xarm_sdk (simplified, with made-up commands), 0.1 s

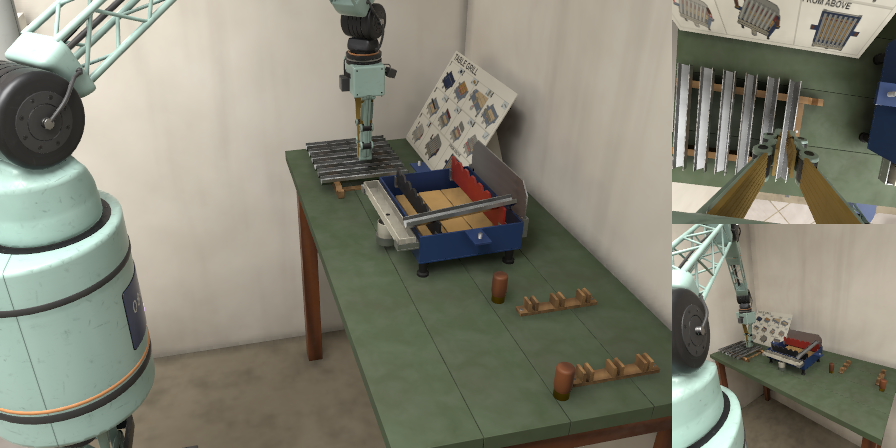R 671 630 94, -1 -2 -100, 3 -100 2, 11. Base. Camera 337 -987 795, 13 86 -49, 99 -17 -3
arm.set_servo_cartesian([671.2, 630.0, 93.7, 178.8, 0.4, 2.0])
arm.set_gripper_position(53)
base.move(0.0, 0.0, 0.0)

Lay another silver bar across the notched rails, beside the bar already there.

arm.set_servo_cartesian([670.9, 631.2, 76.1, 179.8, 0.1, 2.1])
base.move(0.1, -0.1, 0.0)
